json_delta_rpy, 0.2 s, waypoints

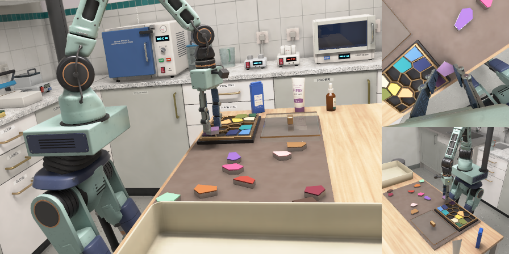R 386 165 92, 0 -1 -100, -37 -93 1, 49. Base. Camera 683 -1064 447, -28 92 -27, 96 25 -12

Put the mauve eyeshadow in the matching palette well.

{"arm": {"position": {"x": 19.1, "y": 50.3, "z": -1.4}, "rotation": {"roll": 0.6, "pitch": -0.1, "yaw": -6.2}, "grip": 0.34}}
